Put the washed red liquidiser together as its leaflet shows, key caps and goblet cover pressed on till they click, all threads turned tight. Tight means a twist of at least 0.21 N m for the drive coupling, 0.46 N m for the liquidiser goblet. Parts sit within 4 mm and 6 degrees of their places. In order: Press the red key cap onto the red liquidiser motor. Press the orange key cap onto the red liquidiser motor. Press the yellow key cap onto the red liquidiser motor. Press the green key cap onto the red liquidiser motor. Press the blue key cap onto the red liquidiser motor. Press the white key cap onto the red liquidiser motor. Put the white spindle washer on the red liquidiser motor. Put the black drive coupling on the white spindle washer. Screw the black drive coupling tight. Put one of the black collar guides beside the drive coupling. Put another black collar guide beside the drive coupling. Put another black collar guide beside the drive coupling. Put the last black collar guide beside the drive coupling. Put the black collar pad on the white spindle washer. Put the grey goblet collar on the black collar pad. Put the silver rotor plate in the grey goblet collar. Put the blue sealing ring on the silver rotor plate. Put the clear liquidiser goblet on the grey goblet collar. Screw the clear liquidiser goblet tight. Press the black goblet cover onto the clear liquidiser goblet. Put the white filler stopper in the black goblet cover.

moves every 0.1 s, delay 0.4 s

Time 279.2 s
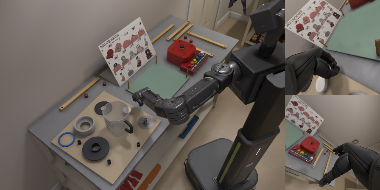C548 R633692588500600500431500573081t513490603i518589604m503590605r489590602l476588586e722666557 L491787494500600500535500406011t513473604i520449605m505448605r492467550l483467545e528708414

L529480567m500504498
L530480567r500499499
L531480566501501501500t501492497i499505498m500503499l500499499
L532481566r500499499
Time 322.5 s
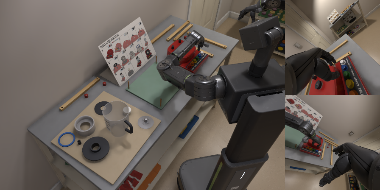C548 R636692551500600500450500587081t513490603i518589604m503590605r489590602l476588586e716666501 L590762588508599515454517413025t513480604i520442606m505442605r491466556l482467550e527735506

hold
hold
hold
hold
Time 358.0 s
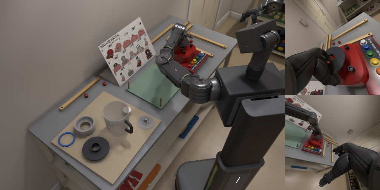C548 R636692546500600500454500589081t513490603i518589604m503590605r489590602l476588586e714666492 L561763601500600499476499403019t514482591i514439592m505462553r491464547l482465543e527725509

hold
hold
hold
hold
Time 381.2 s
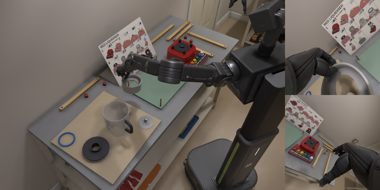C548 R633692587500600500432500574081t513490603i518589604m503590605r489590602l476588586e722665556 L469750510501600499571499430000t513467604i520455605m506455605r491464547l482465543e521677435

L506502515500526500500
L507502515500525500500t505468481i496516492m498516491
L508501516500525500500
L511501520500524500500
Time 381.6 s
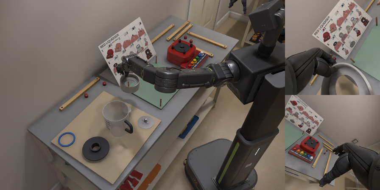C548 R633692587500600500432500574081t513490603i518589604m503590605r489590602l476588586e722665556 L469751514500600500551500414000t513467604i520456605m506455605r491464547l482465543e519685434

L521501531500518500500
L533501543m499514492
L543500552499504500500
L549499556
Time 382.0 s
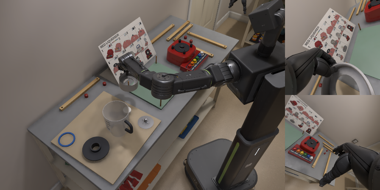C548 R633692587500600500432500574081t513490603i518589604m503590605r489590602l476588586e722665556 L471752520500600500522500402000t513467604i519455605m505455605r491464547l482465543e514697437

L551497556
L551497556m498515491
L551497556500500501500
L552497556e501535556
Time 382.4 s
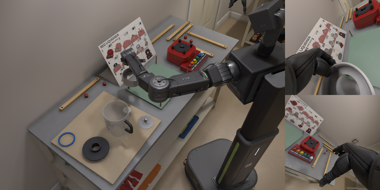C548 R633692587500600500432500574081t513490603i518589604m503590605r489590602l476588586e722665556 L479753532500600499509499400000t513467604i519455605m506455605r491464547l482465543e512706442

L553497557499500500500e502521557
L553496556e502506557
L553496556e503496557
L552497555e506492557
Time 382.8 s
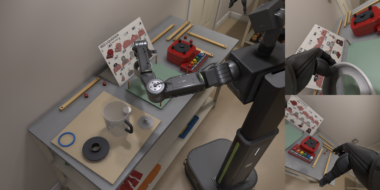C548 R633692587500600500432500574081t513490603i518589604m503590605r489590602l476588586e722665556 L495753550500600498509498400000t513467604i519455605m505455605r491464547l482465543e510722455

L552497555e510492559
L551498555500500500500e514489561
L552498555e518488561
L551498555e523489561
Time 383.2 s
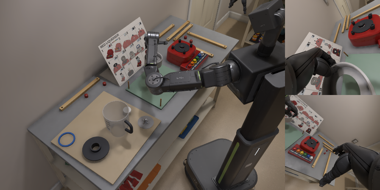C548 R633692587500600500432500574081t513490603i518589604m503590605r489590602l476588586e722666556 L514752570500600497509497400000t513467604i519455605m505455605r491464547l482465543e511726478

L552498555500500500500e527486559
L551498555e533487560
L551498555500500500500e540489561
L550499554500500500500e545491558
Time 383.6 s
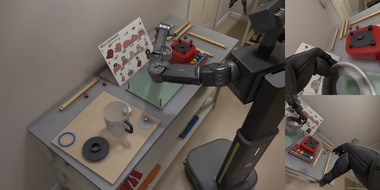C548 R634692587500600500432500574081t513490603i518589604m503590605r489590602l476588586e722665556 L528752586500600496509496401000t513467604i519455605m505455605r491464547l482465543e515723492

L548499552500500500500
L544501547500500500500
L536506537
L526513527
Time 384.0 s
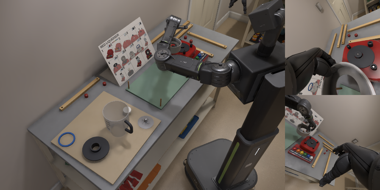C548 R634692587500600500432500574081t513490603i518589604m503590605r489590602l476588586e722665556 L547751606500600495509495401000t513467604i519455605m505455605r491464547l482465543e528718516

L515519515
L507522507
L501518502
hold
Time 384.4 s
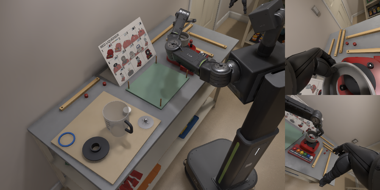C548 R634692588500600500432500574081t513490603i518589604m503590605r489590602l476588586e722666555 L559751620500600495509495401000t513467604i519455605m505455605r491464547l482465543e540717527

hold
hold
hold
L500499498
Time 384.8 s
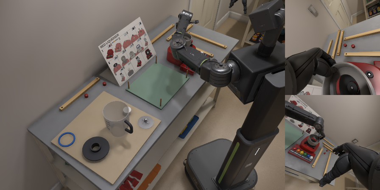C548 R634692588500600500432500574081t513490603i518589604m503590605r489590602l476588586e722666555 L563758624500600495509495401000t513467604i519455605m505455605r491464547l482465543e546719530

hold
L499499497
L499499496
hold
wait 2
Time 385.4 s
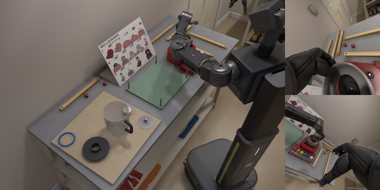C548 R634692588500600500432500574081t513490603i518589604m503590605r489590602l476588586e722666555 L563759625500600495509495401000t513467604i519455605m505455605r491464547l482465543e546720530

hold
L500505499
L500510499
L500515499
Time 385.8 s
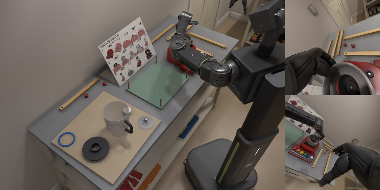C548 R634692587500600500432500574081t513490603i518589604m503590605r489590602l476588586e722666555 L563759624500600495509495401000t513467604i519455605m505455605r491464547l482465543e545720530

L500516499
L500515499
L500514498
L500510498
hold
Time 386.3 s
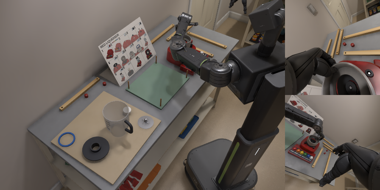C548 R634692587500600500432500574081t513490603i518589604m503590605r489590602l476588586e722666555 L563761624500600495509495401000t513467604i519455605m505455605r491464547l482465543e545721530

Lt504468481
hold
hold
Lt501482492i499509496m499508496
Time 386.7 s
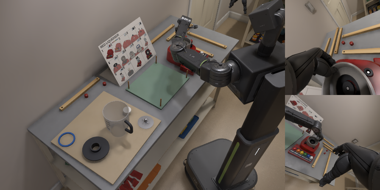C548 R634692588500600500432500574081t513490603i518589604m503590605r489590602l476588586e722666555 L563767624500600495509495401000t513467604i519455605m505455605r491464547l482465543e546724530

Lt501500500i500501500m500501500
Lt500501500i500499500m500499500
Lt500501500i500498500m500498500
Lt500501500i500498500m500498500
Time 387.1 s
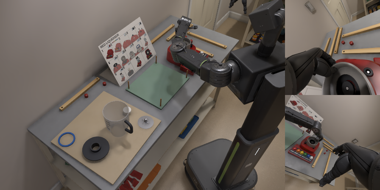C548 R634692587500600500432500574081t513490603i518589604m503590605r489590602l476588586e722666555 L563767624500600495509495401000t512467604i519455605m505455605r491464547l482465543e546724530

Lt500501500i500497500m500497500
Lt500508500i499491500m500492500r500502502l500500502
Li500492500m500492500r500502503l500501502
Lt500505500r500502506l501502505
Ll500501503
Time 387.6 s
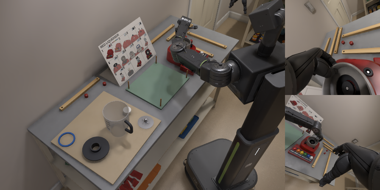C548 R634692587500600500432500574081t513490603i518589604m503590605r489590602l476588586e722666555 L563767624500600495509495401005t512470604i520453606m505453605r491464547l482465543e546724530

hold
Lr500500502l500500501
L499494498r500500502
L499486498l501500501
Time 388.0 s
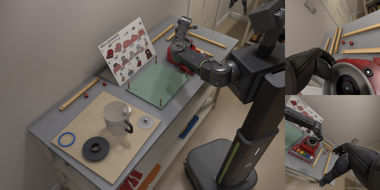C548 R634692587500600500432500574081t513490603i518589604m503590605r489590602l476588586e722666555 L563767624500600495509495401020t512477604i519445606m505445605r492466552l482467547e546724530

L499479498l500500501
L500475498r500500501l500500501
L497477492l500500501
L493481482l501500501e482493489
L486485467e467496476
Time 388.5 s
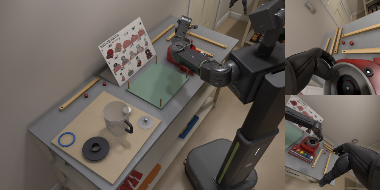C548 R634692588500600500432500574081t513490603i518589604m503590605r489590602l476588586e722666555 L563766624500600495509495401020t512477604i519444606m505444605r492466555l482467548e546723530

L479488452500499500500
L474490441l500500501
L471491435e450497446
L470492432e453491443
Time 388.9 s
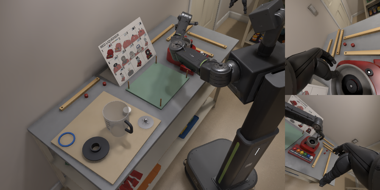C548 R634692588500600500432500574081t513490603i518589604m503590605r489590602l476588586e722666555 L562758623500600495509495401020t512477604i519444606m505444605r492466556l482467549e543720529

L471494431500500500500e458489441
L471496431
L470498432500499499500
L470501432
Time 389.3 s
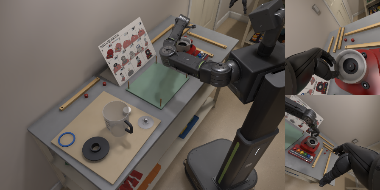C548 R634692587500600500432500574081t513490603i518589604m503590605r489590602l476588586e722666555 L555755607500600496510497401020t512477604i520444606m505444605r492466556l482467550e528720516

L470503432
L470505432
L470507432
L470508432499499500500
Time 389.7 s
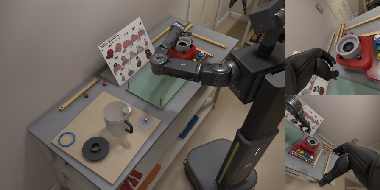C548 R634692587500600500432500574081t513490603i518589604m503590605r489590602l476588586e722666556 L544753583500600498511498401020t512477604i520444606m505444605r492466556l482467550e513718490

L470510432
L471510432500498500500
L472511432
L473512433500498500500
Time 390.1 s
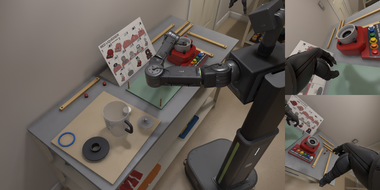C548 R634692587500600500432500574081t513490603i518589604m503590605r489590602l476588586e722666556 L534755562500600498512498401020t512477604i520444606m505444605r492466556l482467550e508715466

L473513432500497500500
L474514433500497500500
L474514433500496500500
L476516433500495500500
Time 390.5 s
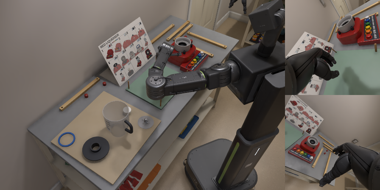C548 R633692587500600500432500574081t513490603i518589604m503590605r489590602l476588586e722666556 L525758543500600498513498401020t512477604i520444606m505444605r492466556l482467550e510710447

L476517433500494500500e536475457
L477519433500493500500
L478521433500492500500
L480523433500490500500
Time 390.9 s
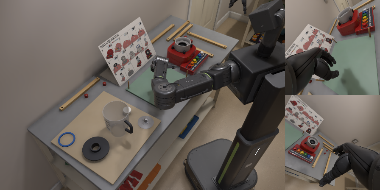C548 R633692587500600500432500574081t513490603i518589604m503590605r489590602l476588586e722666556 L516762522500600499516499401020t512477604i520444606m505444605r492466556l482467550e519701426

L481524434500489500500
L481524435500489501500e528496477
L481525435500489501500e528507476
L483523441500490501500
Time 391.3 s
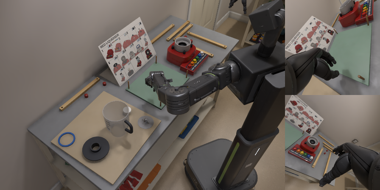C548 R633692587500600500432500574081t513490603i518589604m503590605r489590602l476588586e722666556 L508770498500600500524500403020t512477604i520444606m505444605r492466556l482467550e533691411

L486521449500491500500
L490518463500493500500
L495517478
L498513490
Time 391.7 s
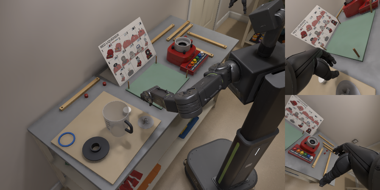C548 R633692587500600500432500574081t513490603i518589604m503590605r489590602l476588586e722665556 L501778477500600500536500407020t512477604i520444606m505444605r492466556l482467550e542692403

L500508496
hold
hold
hold
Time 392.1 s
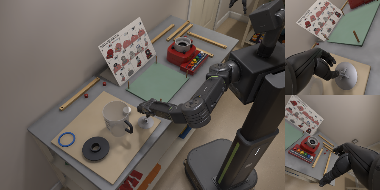C548 R634692587500600500432500574081t513490603i518589604m503590605r489590602l476588586e722665556 L498784466500600501543501410020t512477604i520444606m505444605r492466556l482467550e546697400

L501499500
hold
L501502501t500505500i500495500m500495500
L501506502
L501511502
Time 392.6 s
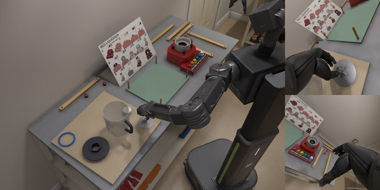C548 R633692587500600500432500574081t513490603i518589604m503590605r489590602l476588586e722665556 L497785465500600500543500410020t512477604i520444606m505444605r492466556l482467550e546697400

L501515501
L501517501
L501517500
L501514500
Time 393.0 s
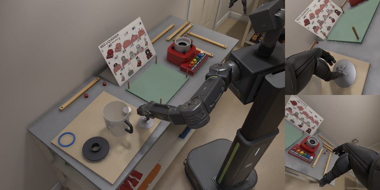C548 R633692587500600500432500574081t513490603i518589604m503590605r489590602l476588586e722665556 L497787466500600500543500410029t512481604i520440606m505440605r492466556l482467550e544697401

hold
hold
hold
hold
